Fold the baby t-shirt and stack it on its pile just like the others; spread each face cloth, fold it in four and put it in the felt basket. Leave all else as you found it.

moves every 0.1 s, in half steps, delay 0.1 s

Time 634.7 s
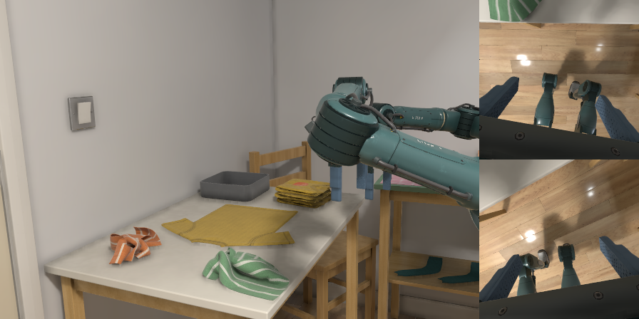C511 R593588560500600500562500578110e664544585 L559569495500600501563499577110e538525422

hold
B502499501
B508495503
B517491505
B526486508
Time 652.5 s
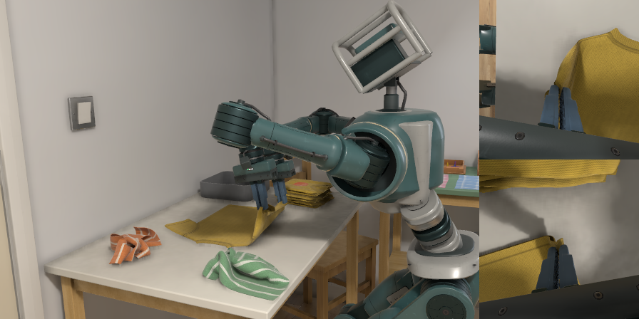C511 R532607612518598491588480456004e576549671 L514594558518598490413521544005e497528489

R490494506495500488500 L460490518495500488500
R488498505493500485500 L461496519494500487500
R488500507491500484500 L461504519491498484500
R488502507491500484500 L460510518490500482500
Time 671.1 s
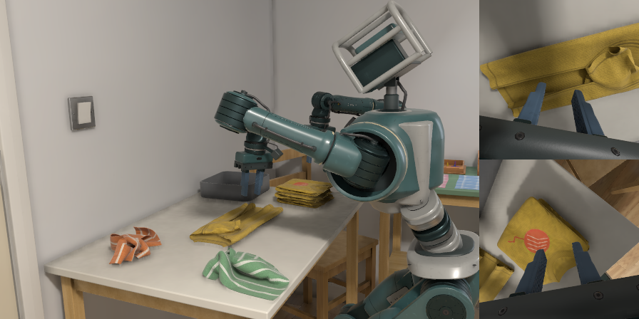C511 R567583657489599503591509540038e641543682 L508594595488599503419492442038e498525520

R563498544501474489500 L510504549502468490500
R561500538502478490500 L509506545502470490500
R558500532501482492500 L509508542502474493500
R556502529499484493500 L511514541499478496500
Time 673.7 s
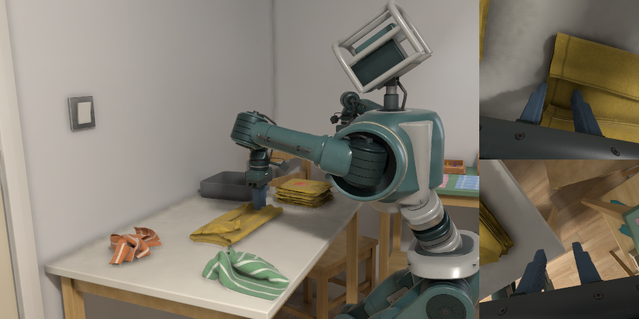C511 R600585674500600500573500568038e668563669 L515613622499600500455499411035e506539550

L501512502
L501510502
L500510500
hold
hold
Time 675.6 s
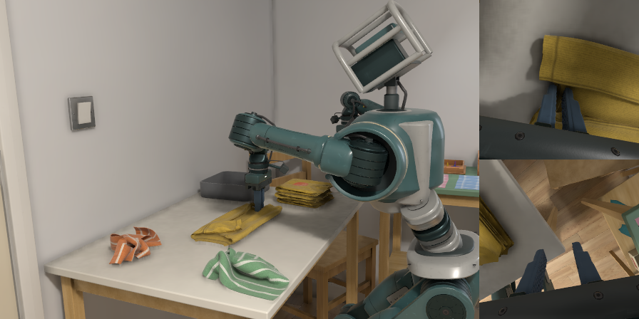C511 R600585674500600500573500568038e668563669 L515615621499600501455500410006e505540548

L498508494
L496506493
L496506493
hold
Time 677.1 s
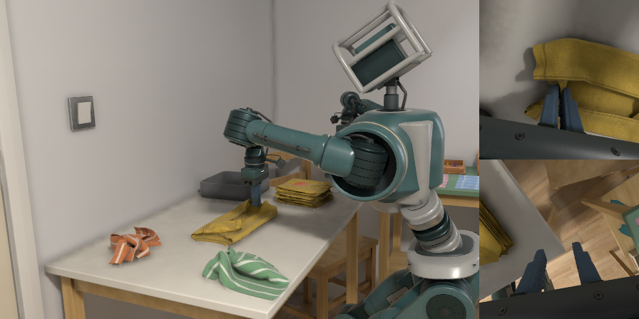C511 R600585674500600500573500568038e668563669 L512608616501600504455504411005e502536541

L489468478506500498500
L488464476507500496500
L485462473506500495500
L484462469506500495500
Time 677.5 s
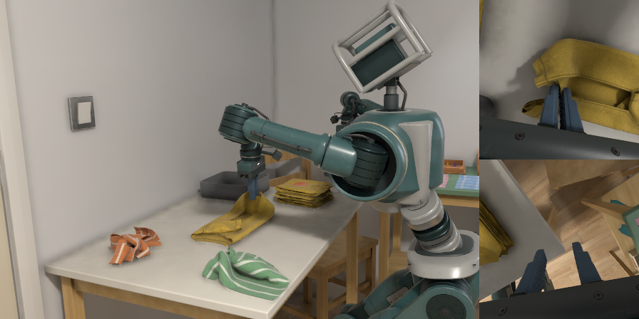C511 R600585674500600500573500568038e668563669 L510601611504600509455510411005e499533533

L483462467507500496500
L482462466507500496500
L480462464507500496500
L481466461509500495500
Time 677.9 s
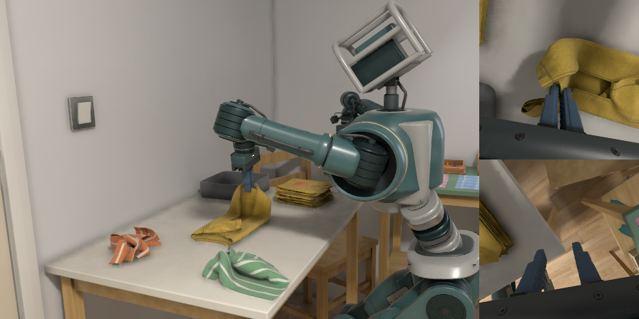C511 R600585674500600500573500568038e668563668 L506592605507599514455516412005e496530522

L479472460509500495500
L479480460509500495500
L481486461509500495500
L479494460510500494500
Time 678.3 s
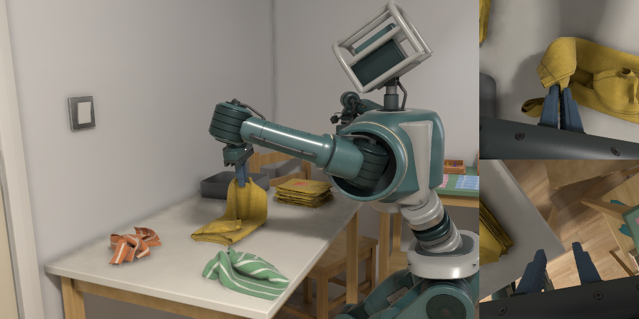C511 R600585674500600500573500568038e668563668 L501586595511597522456524413005e495531506

L479500460513500494500
L478504458515500493500
L478508458516500491500
L478510458516500491500
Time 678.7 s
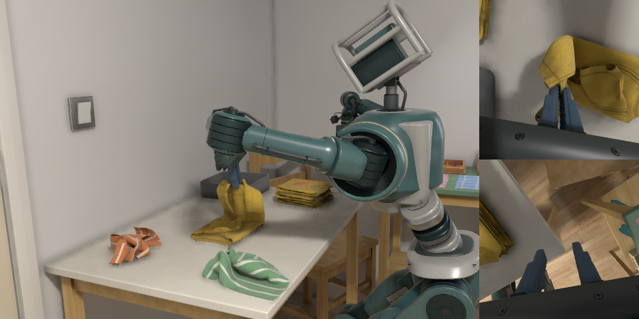C511 R600585674500600500573500568038e668563668 L496585586516594531458535417005e494536492

L478512458515500493500
L478512458515500493500
L481514461516500491500
L483516465516500491500
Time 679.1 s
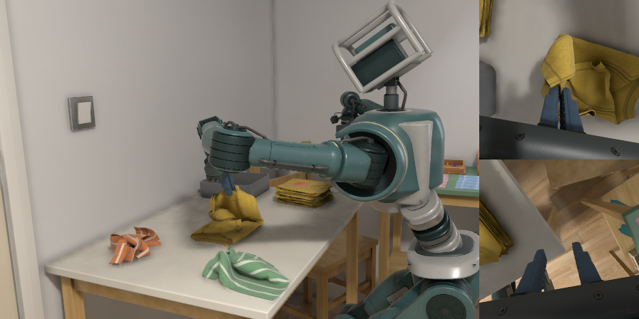C511 R600585674500600500573500568038e668563668 L492588579520589541460546421005e496541482

L484516466514500491500
L484518469512500493500
L485522470512500495500
L487528472512500495500
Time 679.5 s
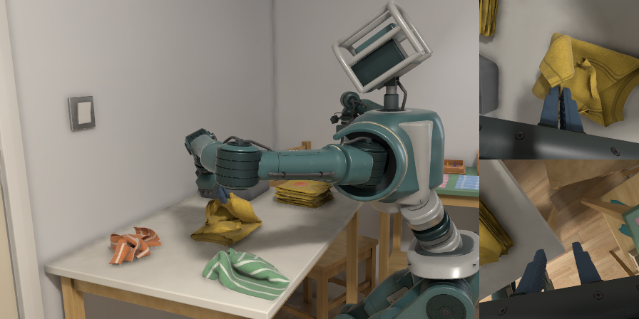C511 R600585674500600500573500568038e668563668 L488591571526582550463557426005e499547472

L488532476510500494500
L489534478509500495500
L489534478509500495500e513512478
L490534479509500495500
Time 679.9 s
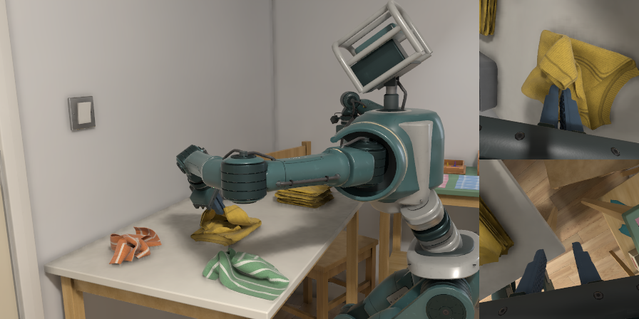C511 R600585674500600500573500568038e668563668 L485598565529576558466565432005e502553465

L490534482507500496500
L493534482507500496500
L494530487507500496500
L496518493
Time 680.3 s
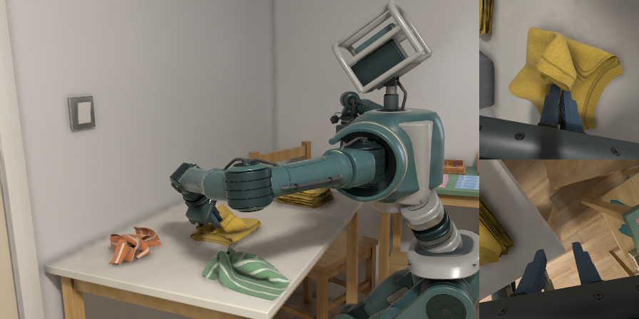C511 R600585674500600500573500568038e668563668 L483606562532572562468570436005e504556463

hold
hold
hold
hold
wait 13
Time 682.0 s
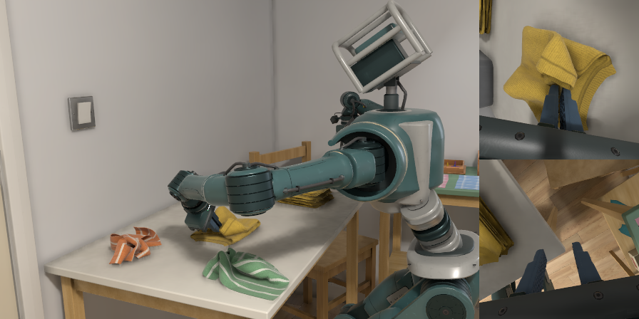C511 R600585674500600500573500568038e668563669 L482607561532571563468570437005e504557463

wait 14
R484496484
R466494466498498504496
R457492455497498505500
R454492452497500505495
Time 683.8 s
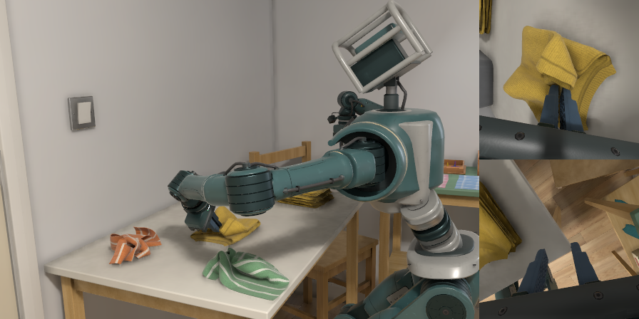C511 R595584670498600499572502569034e666561670 L482607561532571563468570437005e504557463

R450492450497500505500
R448494447495500507496
R445494444495500507500
R443494441495500507495
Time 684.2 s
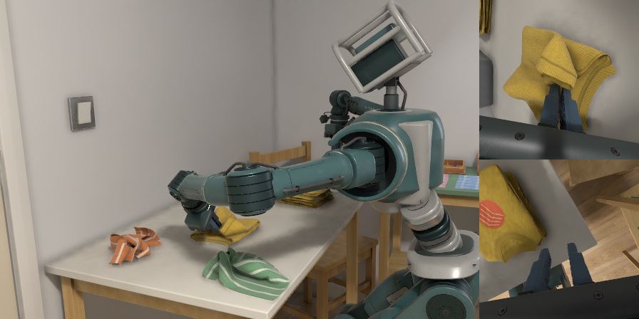C511 R585583659495600496572506569025e658556676 L482607561532571563468570437005e504557463

R440496441495500507500
R438496439494500508495
R436498436494500508500
R435498435494500508495
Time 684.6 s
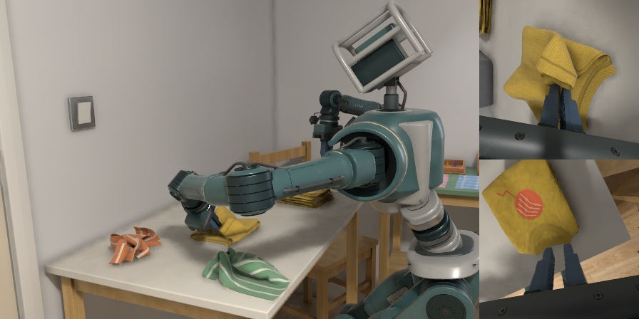C511 R571582646490599493572512568015e644549681 L482607561532571563468570437005e504557463

R430498433494500508500
R430498433494500508500
R429500432492500509500
R428502430492500512500e418476496
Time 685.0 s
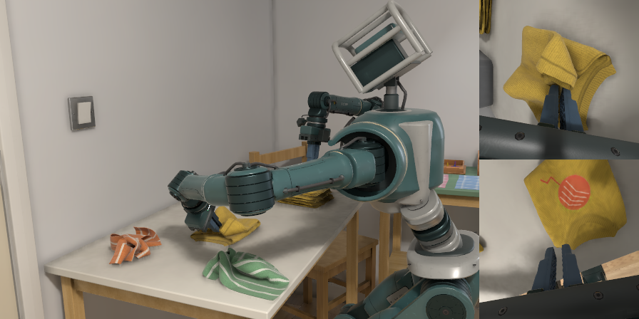C511 R555582629484598488571520568010e620541684 L482607561532571563468570437005e504557463

R427504428490500513500e421476490
R427506428490500513503
R427508428490500513500
R427510428490500513500
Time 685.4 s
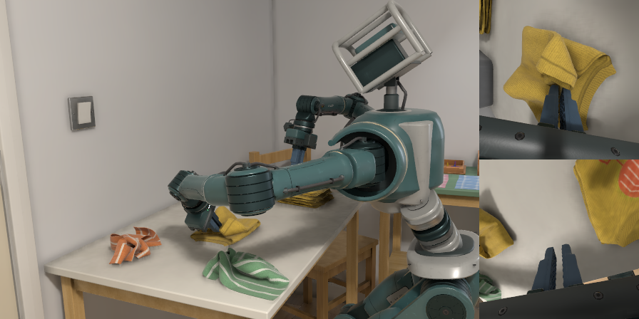C511 R539583613475595481569531566013e601537681 L482607561532571563468570437005e504557463

R426512431489500515495
R428514433492500515500e427500470
R429516434492500515500e430502467
R430516436490500513500e435508466
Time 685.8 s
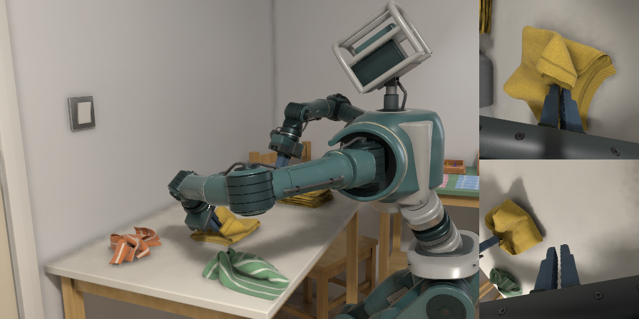C511 R525586600467591476565540564006e589537676 L482607561532571563468570436005e504557463

R433518442490500513500e442516468
R434520446492500512500e445516465
R437520451492500512500
R440520454493500511504
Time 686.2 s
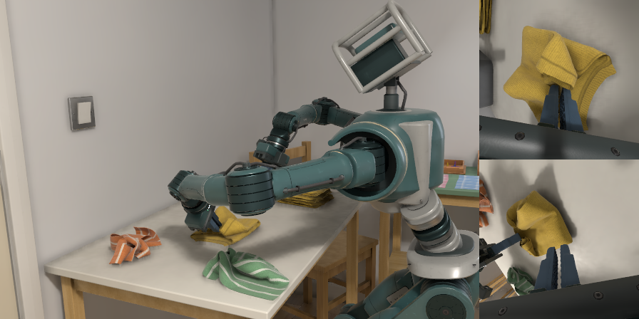C511 R511590587460586469562550561006e575539669 L482607561532571563468570437005e504557463

R444524461496500508504
R446530464498500504500
R451536470498500501497
R456542472
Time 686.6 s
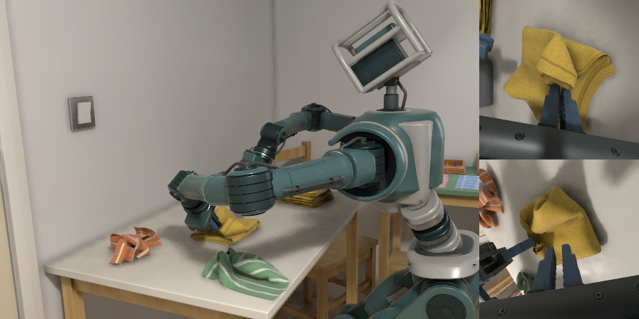C511 R498597577457584467559554559006e563545659 L482607561532571563468570437005e504557463

R458542475
R464538478501500502500
R480524488
hold
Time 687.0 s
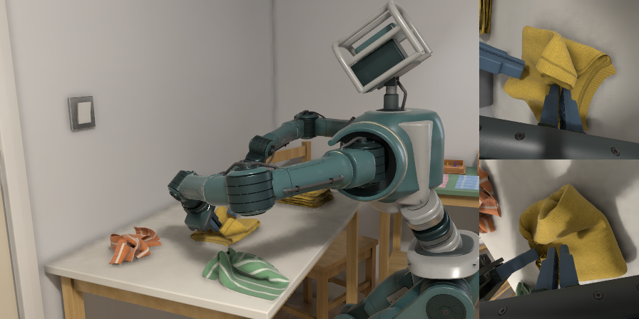C511 R491604573456584467559554560005e558549654 L482607561532571563468570437005e504557463

hold
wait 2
R492506496
R483514496
R479518497
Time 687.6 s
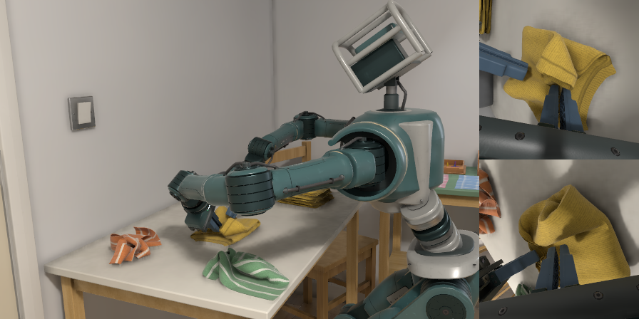C511 R490605573456583467559555560005e557550653 L482607561532571563468570437005e504557463

R482514500500502500500
R484512503
R485508507498500501497
R486506514
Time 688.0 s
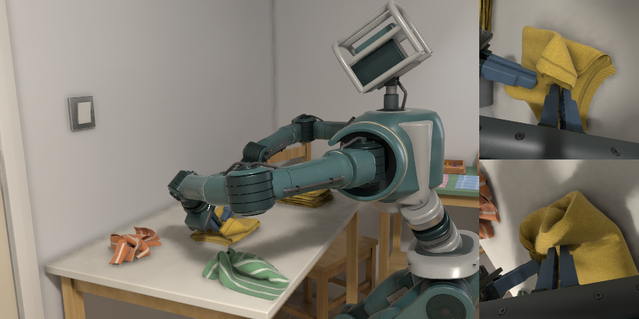C511 R486608572456584467559555559005e556553650 L482607561532571563468570437005e504557463

R487504519500500500505
R488502520500502500507
R489502525
R492502528500500500500
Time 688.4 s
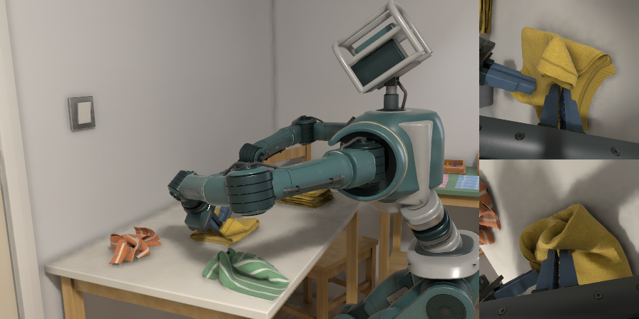C511 R483609576456583467559555559007e556554652 L482607561532571563468570437005e504557463

R493502529
R495502528
R496502527
R499504527
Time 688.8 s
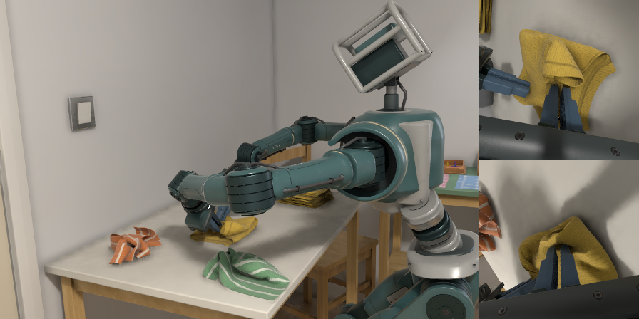C511 R482609582456583467559555559004e558555654 L482607561532571563468570437005e504557463

R499504527
R501502526
R500502528
R502502527
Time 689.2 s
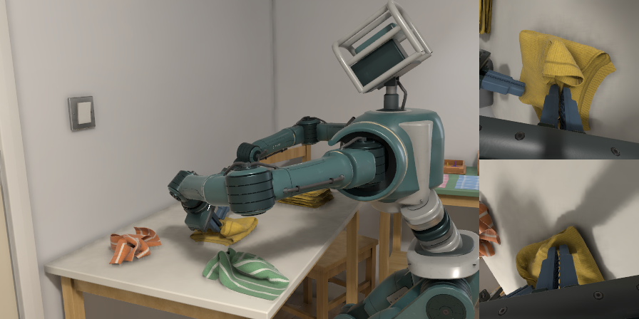C511 R482610588455583467559555559004e561555658 L482607561532571563468570437005e504557463

R502502527
R503500526
R505500525e513492515
R505500522
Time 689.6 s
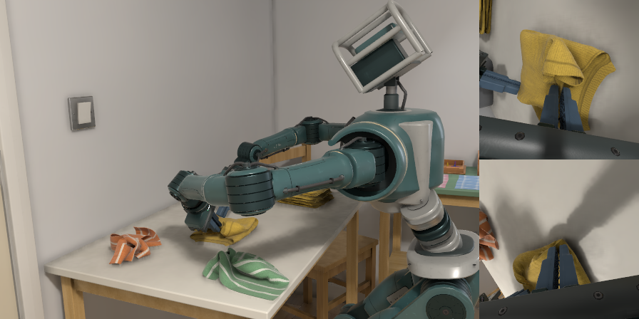C511 R482610594456583467559555559004e564556661 L482607561532571563468570437005e504557463

R507500520
R508498519
R509494516
R507488515
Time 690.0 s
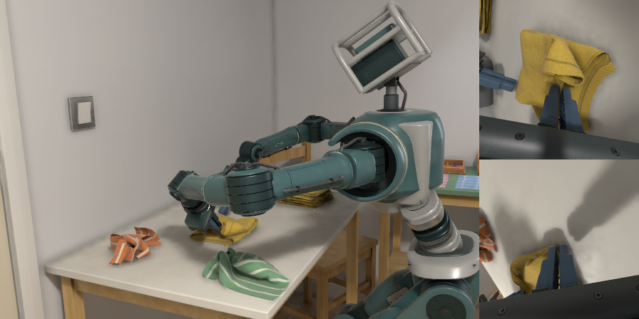C511 R484610598455583467559555559004e567555664 L482607561532571563468570437005e504557463

R509486514
R509482514
R509480514
R507478512
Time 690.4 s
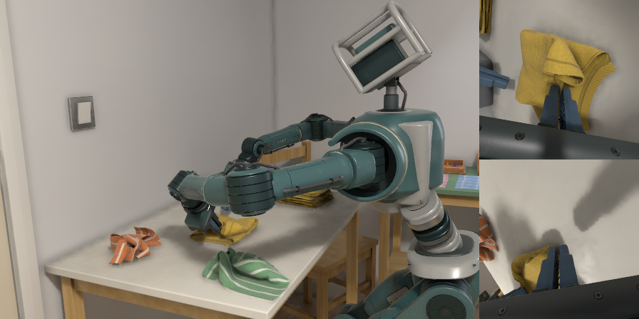C511 R486607601455583467559555559004e569553666 L482607561532571563468570437005e504557463

R509476511
R509474508
R509476508
R505486506
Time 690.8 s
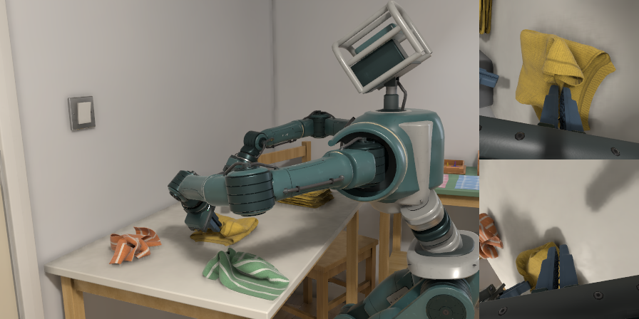C511 R488601604455583467559555559004e572550669 L482607561532571563468570437005e504557463

hold
hold
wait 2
R502496499 L500500500501500502503
R503494497 L499500498501500502508
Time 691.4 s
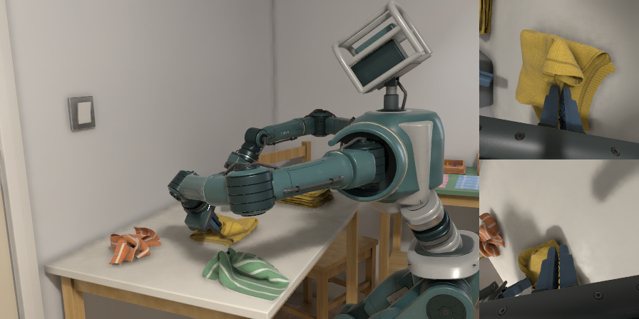C511 R488600604456583467559555559004e573550669 L482607561532571563468570437005e504557463

R503492495 L500500497
R505492493 L500498497500500500507
R508492491 L500498497
R509492489 L499498496
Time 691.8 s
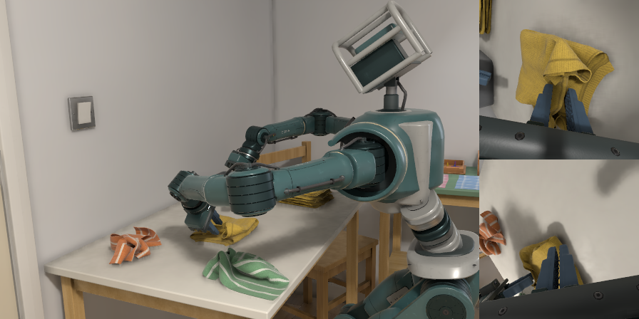C511 R489599603456583467559555559004e573549669 L482607561531571563468571437020e504557462

R507492484 L495496491
R509490477 L491492486498498501503
R513490468 L489488481
R515490462 L489484475497500500500
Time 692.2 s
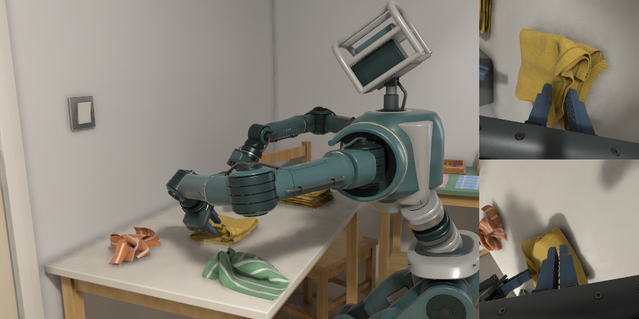C511 R492596598455583467559555559004e572547668 L481605558531571563468570436023e505556460

R512494458 L488484473496500501500
R511496460 L487484475496500501505
R510498463 L487482475494500502500
R510500465 L488480476491500505503
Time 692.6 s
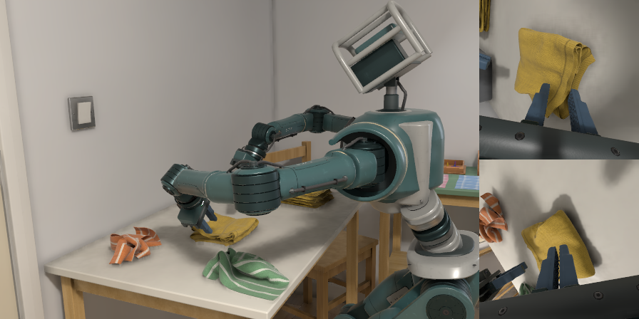C511 R494595590456583467559555559004e569546665 L478602553530573561467568434028e507555459

R507504468 L488480476487500506500
R507506468 L488480479487500506503
R505508469 L488478479488500505500
R507508471e486492483 L486478478490500506503
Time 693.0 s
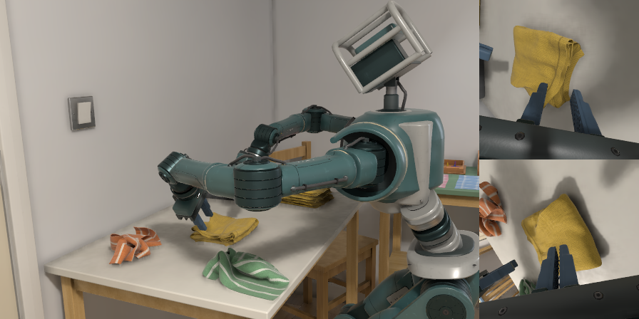C511 R496596583456583467559555559004e566546662 L475598548527580554464561429034e507553458

R505510472 L485478479490500506500
R504510473 L486476480488500505503
R503512476 L487476482490500503500
R503512479 L489478483493500504500
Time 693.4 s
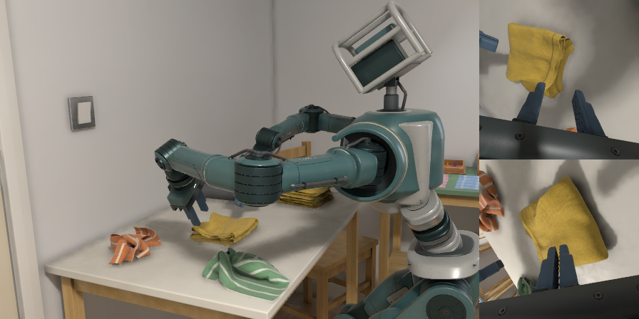C511 R497598577456583467559555559004e563545659 L472593543523585548462553424040e507551458

R502508487 L492486491494500502500
hold
R500500500
hold
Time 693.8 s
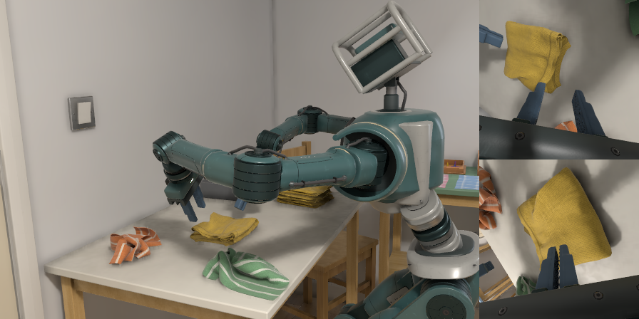C511 R497600575456583467559555559004e561546657 L471590542522587545461550422040e507549459

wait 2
R517486520502500496505 L501502502498500501500
R535472541505500490507 L503504503497502503500
R544466552507500489500 L505504506497502503500
R548466554508500491504 L505504506496500501497
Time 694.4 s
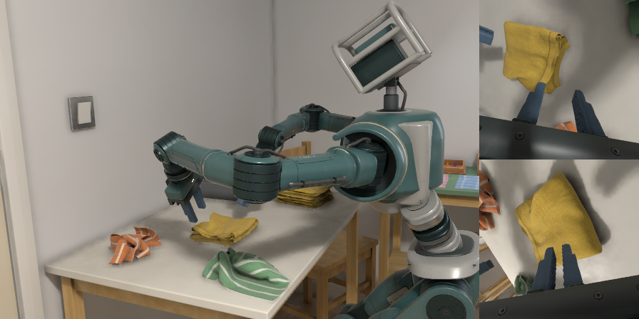C511 R502596581459586469562551560011e566542662 L472591542521587543460548422040e507549459

R551468557508500491500 L504506507494500502500
R552470558508500488504 L505506509494500502500
R554474561508500488500 L505506509494500502500
R558478563508500488500 L505506509494500502500
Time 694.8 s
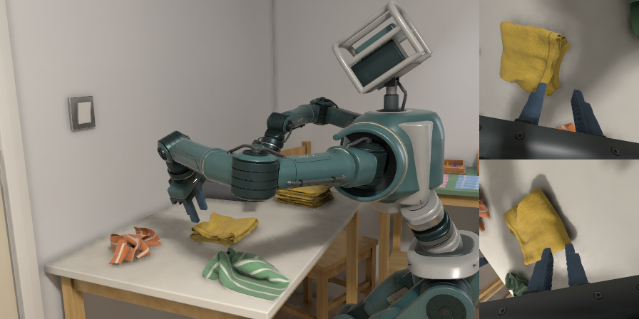C511 R511590591465590473565544562019e574539668 L472592544520589540460545420037e506549460

R563482565508500488500e564486535 L506508510493500504500e492490506
R565486568508498488504e569488536 L506508510493500504500
R569490570508498491500 L507508512493500504500
R572492573508500491500 L507510512491500505497
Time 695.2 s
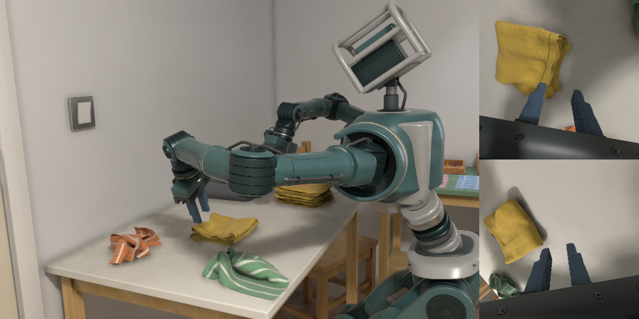C511 R525585605472594479568535565023e588536676 L474594546518592536459540418037e505547462

R576492575508500488500 L507510512491500505500
R579490578508500488503 L509510514491500505500
R577492576508500491500 L507512515491500505500
R580494576509500489500e599514516 L509512516493500504500
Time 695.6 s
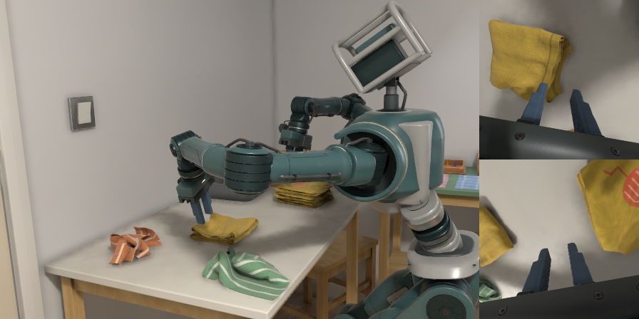C511 R541583621479596484570526567026e607538682 L476596548515594530458533416034e503547465

R580494576508500488500e597514507 L510512515493500504500
R579494575508500488503 L509512514491500505500
R579496575508500488500 L507512515491500505500
R575498573507500489500 L506514513491500505500
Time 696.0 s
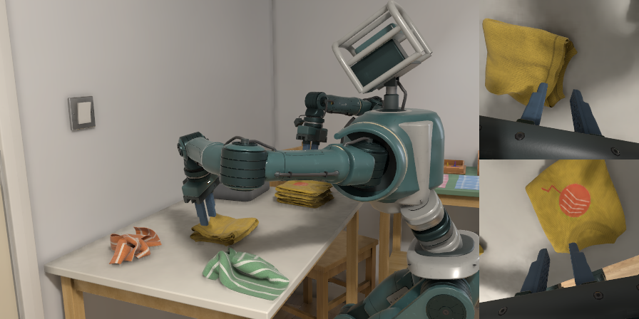C511 R559582637486598489571517568029e628542684 L478599552512596524457527414034e501546469

R571498568508500491500 L507514512493500504500
R571500566508500491500 L507514512493500504500
R568502563506500492500 L506514510494500502500
R563504559505502493500 L505514509494500502500
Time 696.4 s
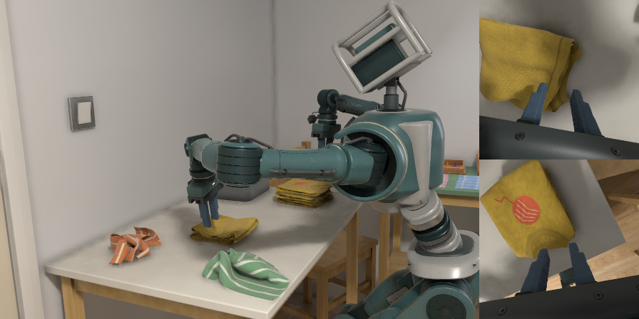C511 R575581652493600494572509569029e646550681 L479601554509598518456520413034e499545473

R559506555505502493500 L505516509494500502500
R558508553505500493500 L505516509
R555510550 L504516507497500503500
R551510546505500496500e542530472 L505516506497500503500
